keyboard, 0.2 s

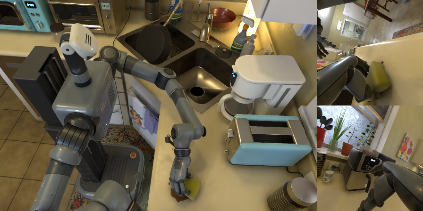R 52 701 75, 58 81 -12, 57 -51 -65, 96, tips 17 -13 122, 29 106 123, 6 107 125, -18 107 121. L 108 893 277, 42 84 -35, 50 11 86, 48, tips 16 -11 124, 26 -75 125, 6 -75 125, -14 -67 121. Camera 1824, 0 79 61, 100 0 0

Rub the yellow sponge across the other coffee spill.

L> a5 s39 x15
